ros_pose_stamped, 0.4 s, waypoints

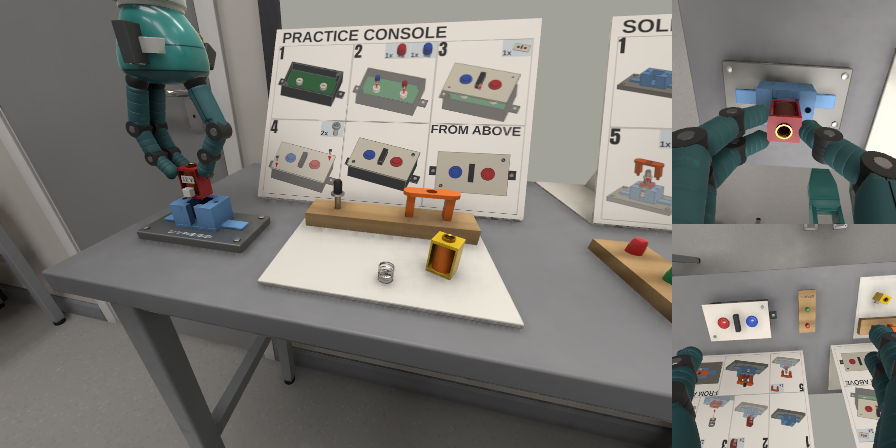R 402 -309 375, 0 0 -100, 0 100 0, 126, tips 0 -75 146, 12 74 147, -12 74 147. L 457 268 94, -1 2 -100, 2 -100 -2, 22, tips 0 20 145, 12 -19 146, -12 -19 146. Base. Head 14 28. Camera 196 22 178, 86 21 -47, 24 -97 0
right_pose: {position: {x: 0.4019, y: -0.3091, z: 0.3752}, orientation: {x: 0.000, y: 1.000, z: 0.001, w: 0.001}}
right_gripper: {position: 0.1261}
right_thumb: {thumb_x: 0.0000, thumb_y: -0.0749, thumb_z: 0.1456}
right_index: {index_x: 0.0115, index_y: 0.0736, index_z: 0.1467}
right_middle: {middle_x: -0.0115, middle_y: 0.0736, middle_z: 0.1467}
left_pose: {position: {x: 0.4569, y: 0.2680, z: 0.0937}, orientation: {x: -1.000, y: -0.008, z: 0.005, w: 0.009}}
left_gripper: {position: 0.0215}
left_thumb: {thumb_x: 0.0000, thumb_y: 0.0197, thumb_z: 0.1451}
left_index: {index_x: 0.0115, index_y: -0.0190, index_z: 0.1465}
left_middle: {middle_x: -0.0115, middle_y: -0.0190, middle_z: 0.1465}
base: {forward: 0.0000, left: 0.0000, turn_left: 0.000}
head: {pan: 0.240, tilt: 0.491}

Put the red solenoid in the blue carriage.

right_pose: {position: {x: 0.4019, y: -0.3092, z: 0.3752}, orientation: {x: 0.001, y: 1.000, z: 0.001, w: 0.001}}
left_pose: {position: {x: 0.4562, y: 0.2678, z: 0.0868}, orientation: {x: -1.000, y: -0.008, z: 0.005, w: 0.009}}
left_gripper: {position: 0.0067}
left_thumb: {thumb_x: 0.0000, thumb_y: 0.0113, thumb_z: 0.1423}
left_index: {index_x: 0.0115, index_y: -0.0123, index_z: 0.1446}
left_middle: {middle_x: -0.0115, middle_y: -0.0122, middle_z: 0.1446}
base: {forward: -0.0001, left: 0.0000, turn_left: 0.000}
